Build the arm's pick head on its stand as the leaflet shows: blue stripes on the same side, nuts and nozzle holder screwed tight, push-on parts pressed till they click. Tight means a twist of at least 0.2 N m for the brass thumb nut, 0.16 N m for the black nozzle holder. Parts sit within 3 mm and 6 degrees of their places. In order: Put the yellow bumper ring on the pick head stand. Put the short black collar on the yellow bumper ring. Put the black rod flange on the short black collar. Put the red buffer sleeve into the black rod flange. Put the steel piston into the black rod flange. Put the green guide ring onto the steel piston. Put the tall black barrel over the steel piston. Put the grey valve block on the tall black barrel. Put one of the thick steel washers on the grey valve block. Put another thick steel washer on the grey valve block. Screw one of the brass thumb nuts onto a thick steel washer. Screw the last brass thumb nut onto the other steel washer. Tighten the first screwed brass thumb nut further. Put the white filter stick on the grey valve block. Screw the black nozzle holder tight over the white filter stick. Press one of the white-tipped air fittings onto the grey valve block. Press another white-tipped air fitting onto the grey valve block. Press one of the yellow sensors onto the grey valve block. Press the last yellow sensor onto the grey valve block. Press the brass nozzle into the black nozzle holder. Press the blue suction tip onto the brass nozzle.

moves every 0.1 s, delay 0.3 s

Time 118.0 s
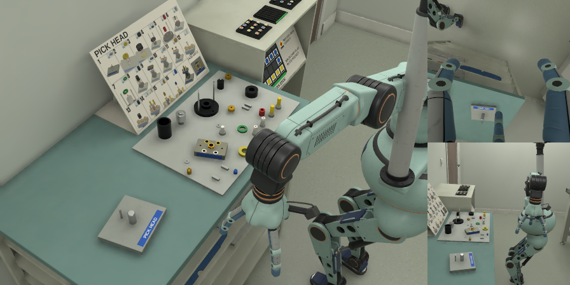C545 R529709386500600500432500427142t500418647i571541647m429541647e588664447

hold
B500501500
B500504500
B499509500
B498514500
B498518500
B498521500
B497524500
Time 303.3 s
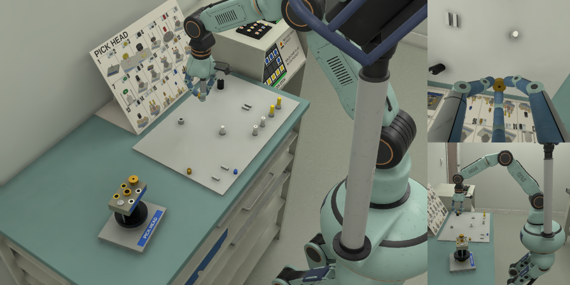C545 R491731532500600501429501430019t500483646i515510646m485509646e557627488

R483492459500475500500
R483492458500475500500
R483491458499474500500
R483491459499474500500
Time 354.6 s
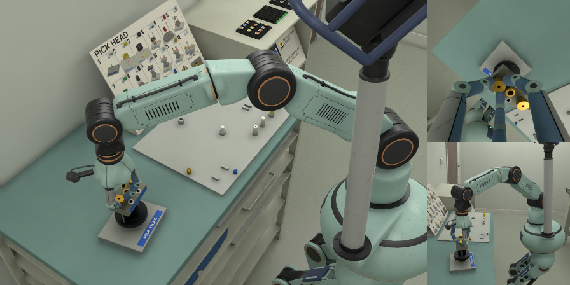C545 R446722421499600500516500599018t500483646i517507646m488510645e531646442

R500499500500504500500m514481488
R500499500500503500500
Rt501518491i474493486
hold
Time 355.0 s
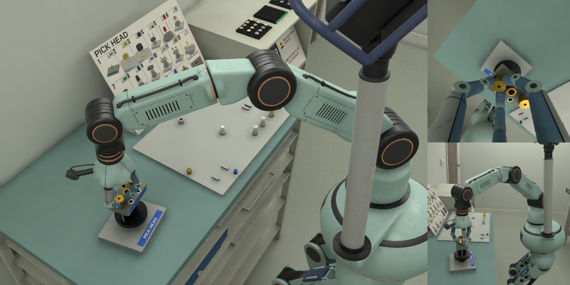C545 R446722421499600500522500597018t500483646i517506646m488511645e531646442

Rt501517491i473494485m513480488
hold
hold
Rt501518491i473494485m513479488
hold
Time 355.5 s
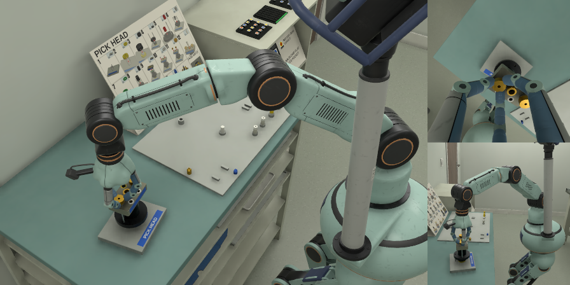C545 R446722421499600500524500597018t500483646i517506646m488510645e531646442

hold
R500498500
Rt501516491m517491489
hold
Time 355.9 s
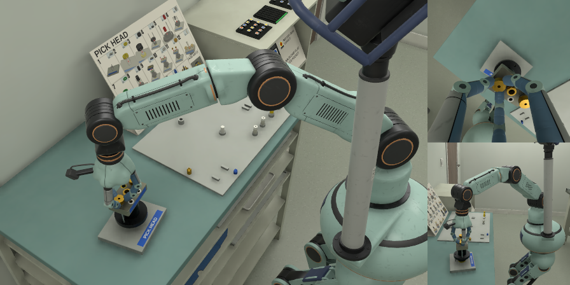C545 R446721421499600500524500597017t500485646i516508646m485503645e531646442

Rt501516491m518493489
Rt501512494i480492490m514494493
Rt500504498i493497497m505498498
Rt500499500i501500500m499500500
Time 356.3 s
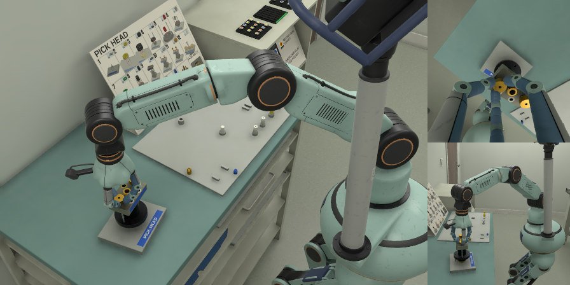C545 R446721421499600500524500597017t500485645i516509646m484502645e531646442

Rt500497500i502502500m497501500
Rt500496500m497501500
hold
hold
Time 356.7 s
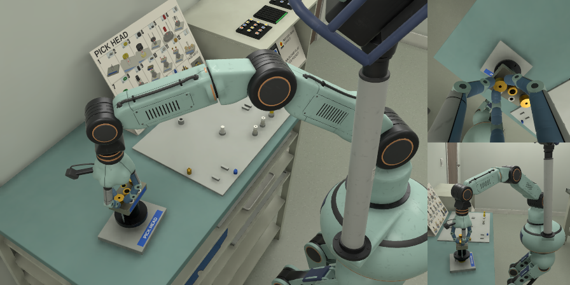C545 R446721421499600500524500597022t500483646i519509647m483504645e531646442

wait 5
R500501500
hold
R500501500t500499500m500502500
Rm500504501
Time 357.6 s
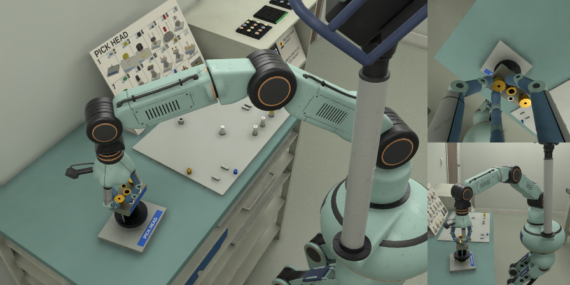C545 R446721421499600500524500597025t500480646i519511647m481504645e531646442

Rt500498501m499504501
R500499500t500497501i501501500m498505501
R500492500
R500486501500499500500m499503500
R502483504500495500500
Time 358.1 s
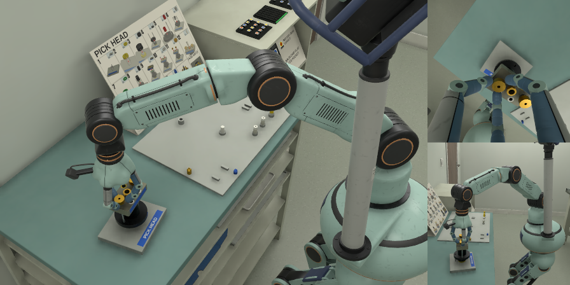C545 R446721421499600500524500597027t500478646i519511647m481508646e531646442

R503484507500488500500
R502490506500476500500
R502496504500464500500
R501499503500459500500
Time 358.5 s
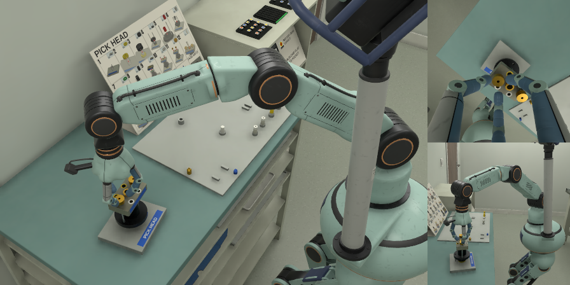C545 R447716422499600500519500598031t500477647i520511647m480512646e532644443

R501499503500457500500
R501499503500457500500
R502499504500458500500
R502500504500458500500
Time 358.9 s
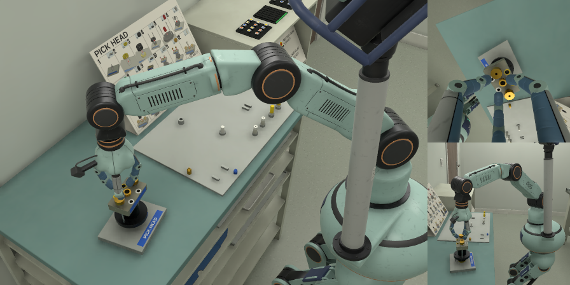C545 R447714424499600500474500597031t500477647i520512647m480512646e533643444

R502500504500457500500
R502501505500457500500
R502501506500457500500
R502501506500458500500
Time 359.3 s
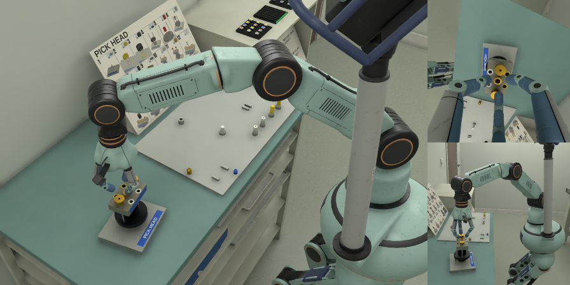C545 R448713426499600500416500555031t500477647i520512647m480512646e534641445

R502501505500458500500
R502501505500457500500
R502500505500456500500
R502500506500457500500
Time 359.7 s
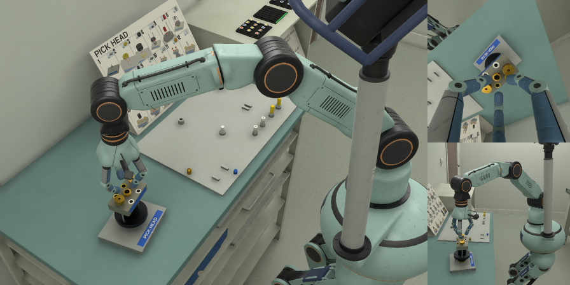C545 R449714428500600499400500502031t500477647i520512647m480512646e534640446

R502501506500457500500
R502501505501458500500
R502501505501457501500
R502501505500457500500
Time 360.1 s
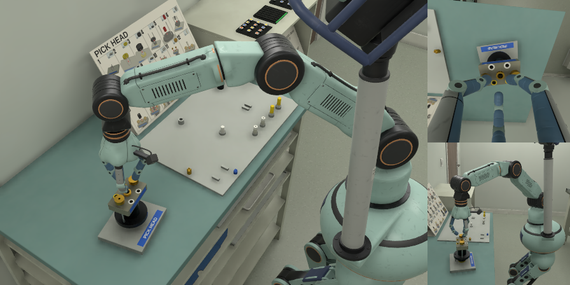C545 R450714431500600499425500434031t500477647i520512647m480512646e535639448

R503501506500458500500
R503501506500457500500
R503500505500457500500
R502500505500457500500
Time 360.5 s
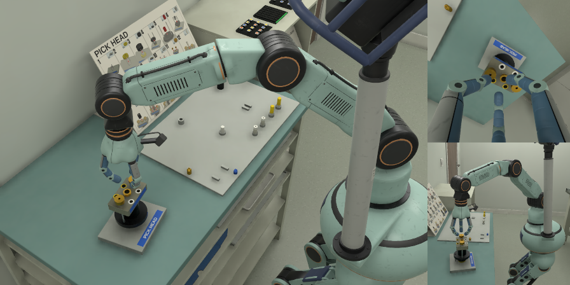C545 R451714433501600500479500402031t500477647i520512647m480512646e536638449

R501501504500459500500
R501501503500463500500
R501501502501470500500
R501503503501477501500
